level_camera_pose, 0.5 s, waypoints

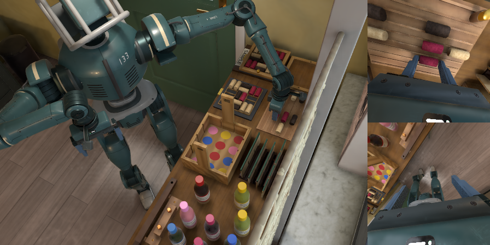R -375 869 526, 0 100 0, -91 0 -42, 110. L 239 1188 816, 0 100 2, -48 2 -88, 51. Base. Camera 1221, -11 82 55, 99 13 0
R406717382500600500409500458110 L560797454500600502452502412051 B500500500

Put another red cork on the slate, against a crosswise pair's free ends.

L560797454500600502452502412037
